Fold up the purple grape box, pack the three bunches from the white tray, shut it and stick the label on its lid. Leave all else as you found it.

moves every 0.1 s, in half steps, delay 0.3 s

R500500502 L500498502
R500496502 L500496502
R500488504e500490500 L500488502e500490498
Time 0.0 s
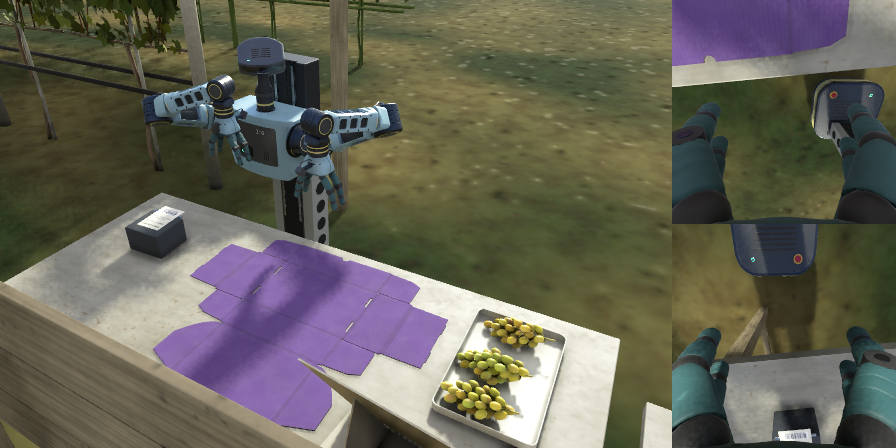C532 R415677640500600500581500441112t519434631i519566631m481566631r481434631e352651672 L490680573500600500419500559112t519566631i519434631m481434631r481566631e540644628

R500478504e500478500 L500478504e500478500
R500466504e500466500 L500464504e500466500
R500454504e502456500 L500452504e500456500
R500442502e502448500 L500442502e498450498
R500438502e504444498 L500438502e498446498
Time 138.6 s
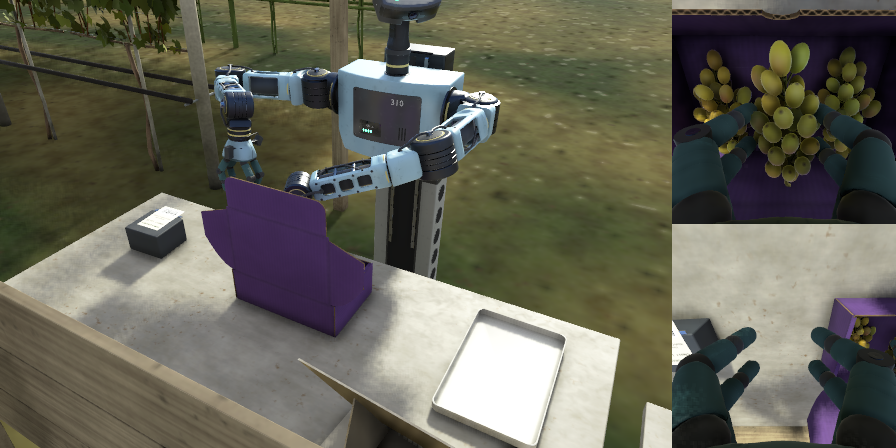C532 R438665561493599487587500451049t519467631i519533631m481533631r481467631e424618642 L482695507501600502586500450048t519532631i519468631m481464631r481533631e556618508

hold
hold
hold
L502496500t500495499i500511498m500512498r500488498
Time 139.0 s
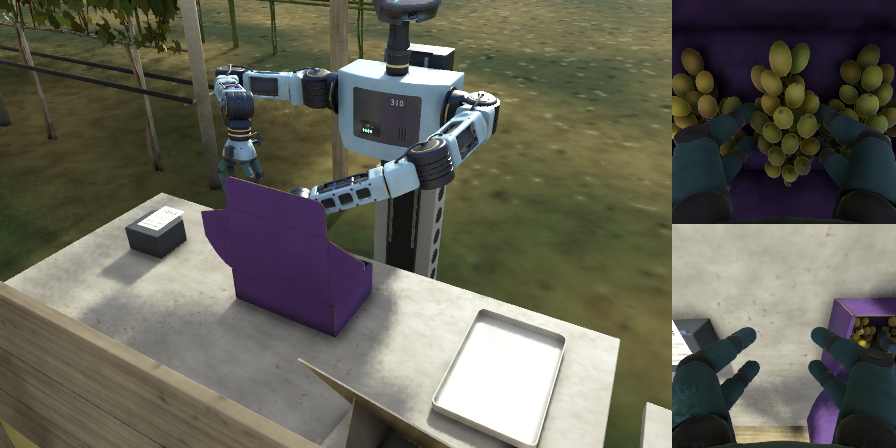C532 R438665561493599487587500451049t519467631i519533631m481533631r481467631e424618642 L482704507501600501586500450048t519532631i519468631m481464631r481533631e555624509

L502492500t500498500i500504500m500504500r500496500
L502490500t500501500i500499500m500499500r500501500
L504484502t500503500i500497500m500497500r500503500
L504456502t500505500i500495500m500495500r500505500
L506424504t500514500i500486500m500488500r500512500
L510398505500502502500t500512500i500488500m500492500r500510500e519442487
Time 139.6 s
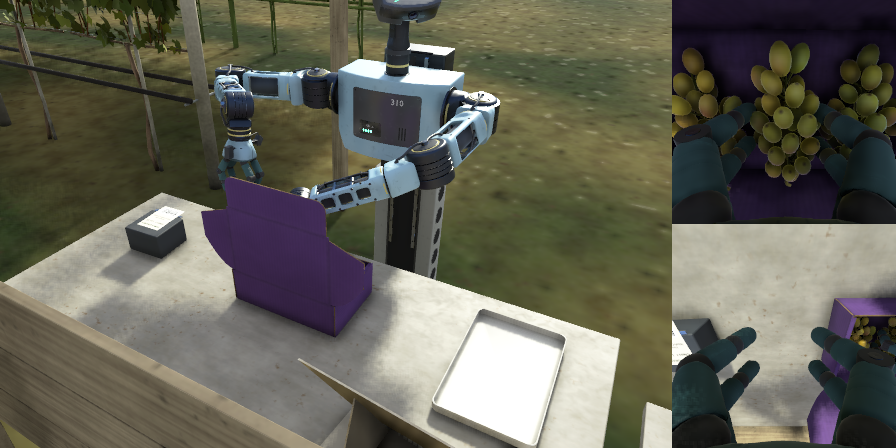C532 R438665561493599487587500451049t519467631i519533631m481533631r481467631e424618642 L482703507500600501586500450049t519533631i519467631m481463631r481535631e555624509

L520388506500508502500t500507500i500492500m500496500r500506500
L542386503498520506500
L564388501495534510500
L586386501493548515500
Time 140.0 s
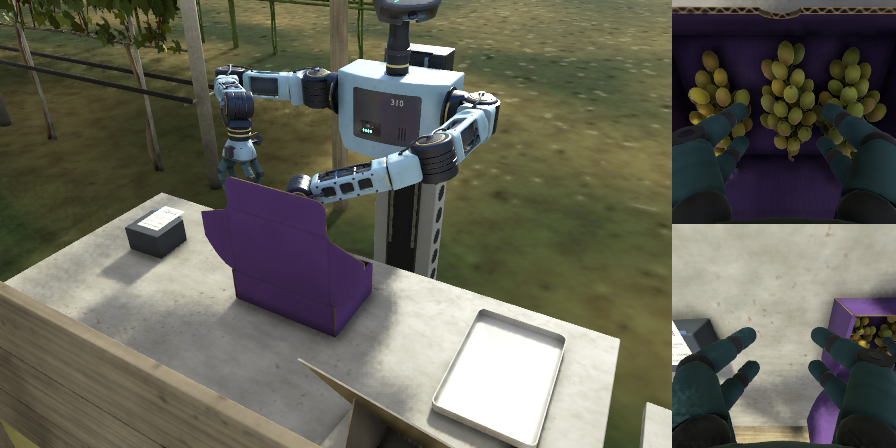C532 R438665561493599487587500451049t519467631i519533631m481533631r481467631e424618642 L482693507500600501586501449072t519544631i519457631m481454632r481544632e557619508

L596390499493554517500e625444469
L574420500495542512500
L542456501498524506500
hold
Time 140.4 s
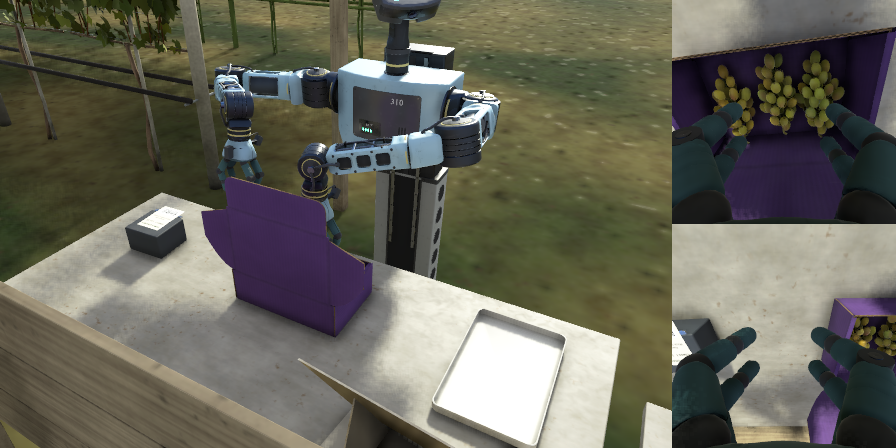C532 R438665561493599487587500451049t519467631i519533631m481533631r481467631e424618642 L489677508496600499579503439075t519546631i519454631m481454631r481546631e570608502

hold
hold
hold
R504494502 L506496500
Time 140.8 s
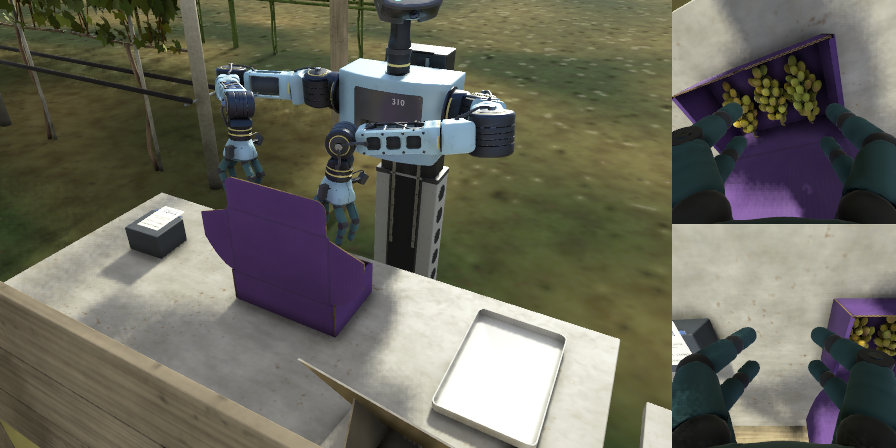C532 R438664561493599487587500451049t519467631i519533631m481533631r481467631e424618642 L500664507488599498564506423075t519546631i519454631m481454631r481546631e582603500

R504482502e500484498 L504484500e498486500
R502464500e500466498 L502466500e498466500
R502446500e498448498 L502446502e498448500
R504434500e498440496 L504434502e498440500
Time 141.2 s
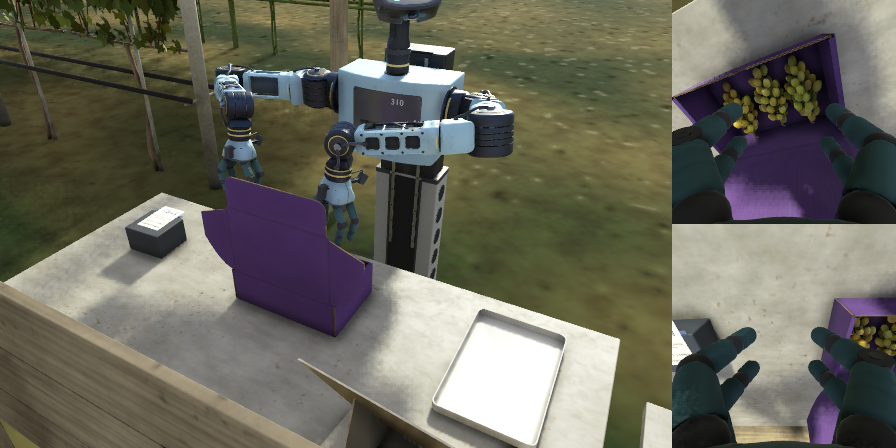C532 R438664561493599487587500451049t519467631i519533631m481533631r481467631e424618642 L499664507489599498564506423075t519546631i519454631m481454631r481546631e582603500

R504430502e498438496 L504430502e500438500
R504430502e498440496 L504432500e498440500
R502438500e500440498 L502438500e498442500
R502450500e500442498 L502450500e498446500
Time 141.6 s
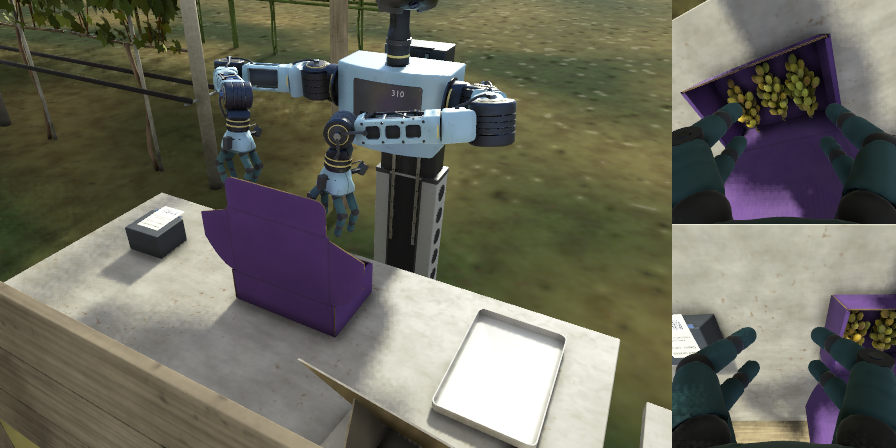C532 R438657561493599487587500451049t519467631i519533631m481533631r481467631e424611642 L499657507489599498564506423075t519546631i519454631m481454631r481546631e582596500

R502466500e500458498 L502466500e498460500
hold
hold
hold
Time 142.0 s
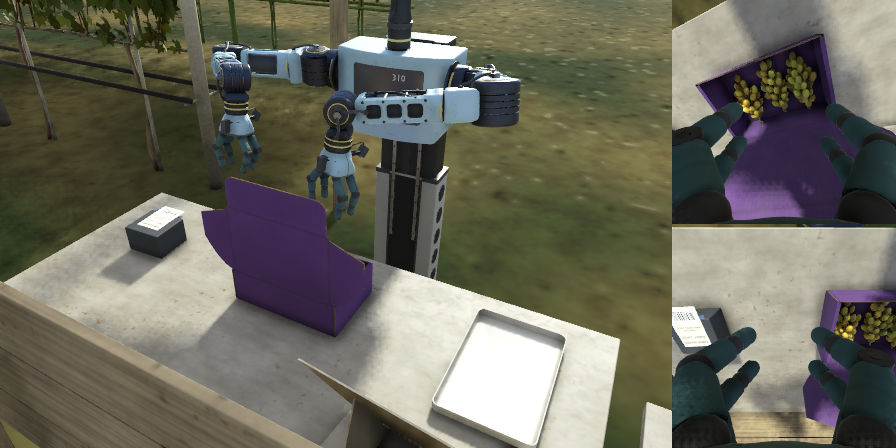C532 R438646561493599487587500451049t519467631i519533631m481533631r481467631e424601642 L499646507489599498564506423075t519546631i519454631m481454631r481546631e582586500

R504496496500498500500t500501500i500499500m500499500r500501500 L504498496500502500500t500499500
R504484472498482502500t500512500i500488500m500488500r500512500 L512494471504518502500t500488500i500511500m500511500r500489500
R507468440498464506500 L522492442508534503500
R511450407495444510500t500512500i500488500m500488500r500512500 L532490416510548507500t500488500i500511500m500511500r500489500
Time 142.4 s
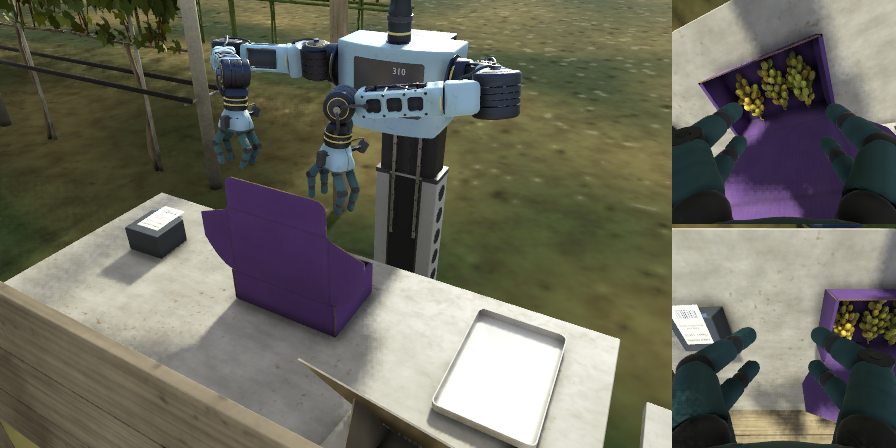C532 R438645561493599487587500451049t519467631i519533631m481533631r481467631e424598642 L499644507489599498564506423075t519546631i519454631m481454631r481546631e582583500

R515440385495432512500t500504499i500493499m500493499r500507499 L537488407509554511500t500488500i500511500m500511500r500489500
R520430369495424514500t500513496i500480493m500479493r500521493 L539490403507558515500t500488500i500512500m500512500r500488500
R524424363495418516500t500505499i500493498m500493498r500507498 L539488407507560519500t500488500i500512500m500512500r500488500
R533420360496414520500t500511497i500485494m500484494r500516494e521466357 L539490409502560522500t500495499i500512499m500512499r500488499e532522496
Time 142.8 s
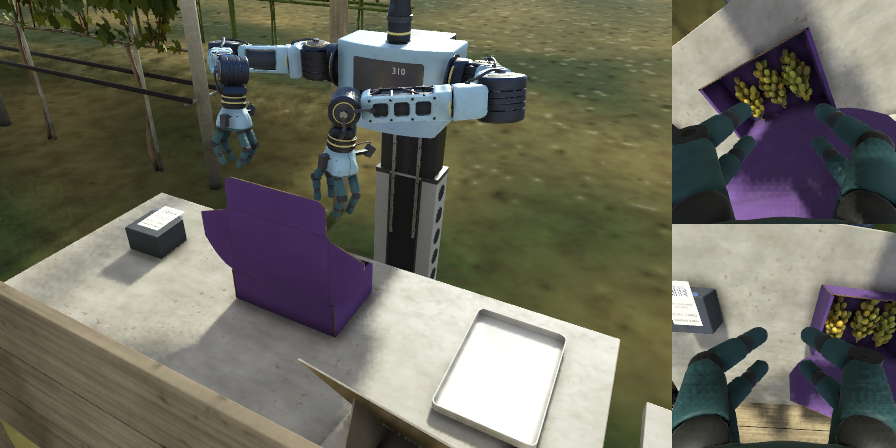C532 R438641553493599485594501466027t519479631i519522631m481522631r481477631e423598634 L502643500487599503551509414054t519534631i519464632m481463632r481536632e585585499

R541422359498412522500t500495502i500508503m500508503r500492503 L539492413500558526500t500495499i500506499m500506499r500493499e526522496
R553428358500410522500 L537496415498558532500t500499500i500502499m500502499r500498499e526522498
R563440360504410522500 L534502416495558534500t500494498i500508497m500508497r500492497
R570458371506414523500 L530508420491558537500t500499500i500503500m500503500r500498500
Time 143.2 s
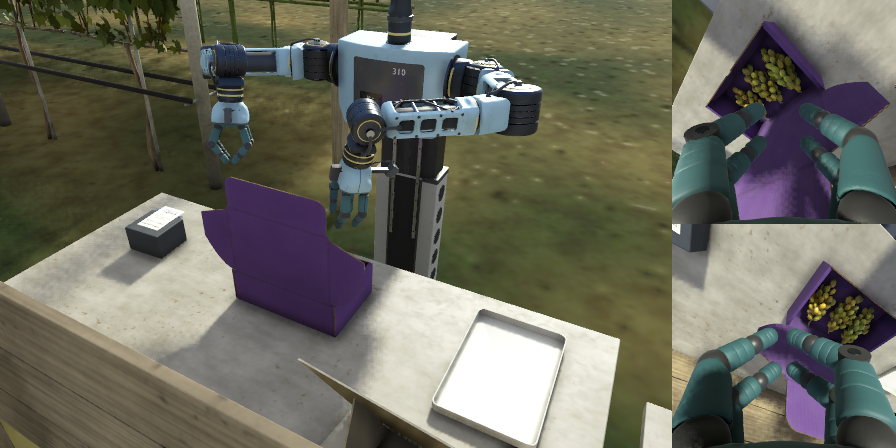C532 R441629530494598480599509511005t519488629i519509627m481509628r481491628e423595612 L507642484481597513519517403028t519521631i519477632m481476632r481523632e592590498

R573478385508420523500i500502501 L528516426489558539500t500494498i500510497m500510497r500490497
R569496405508430521500 L527526438487556541500t500501501i500499501m500499501r500501501
R562506426509442517500 L524534450487552541500t500496499i500507498m500507498r500493498
R542508455505462510500 L517528467490536529500t500503502i500496502m500496502r500504502
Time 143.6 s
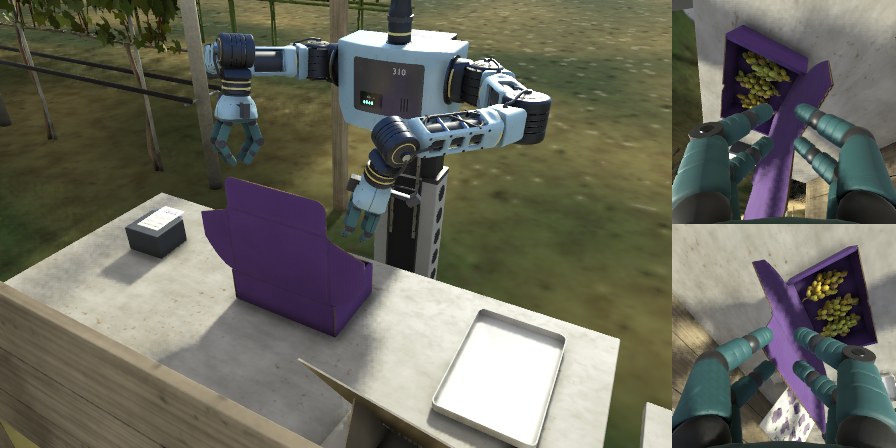C532 R450619507493598480579518558018t519482631i519517630m481517631r481483631e433588588 L513642470469593521483516403018t519517630i519483630m481483630r481517630e596594497

R522504480502480506500 L509516485493520515500
Lr500505502
Lt500501500
hold
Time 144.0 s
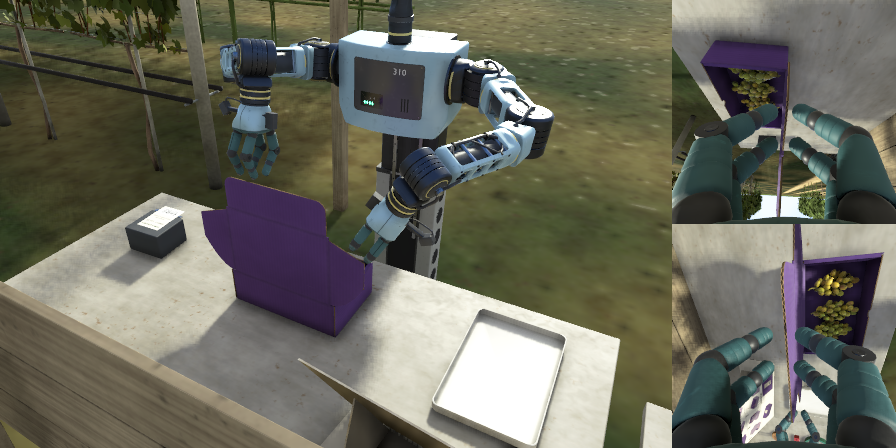C532 R461619492490598483552520583019t519482631i519518631m481518631r481482631e446586573 L516647460455585527453503412012t519515630i519487629m481487629r481513629e598601497

hold
R500500502
hold
L498496506
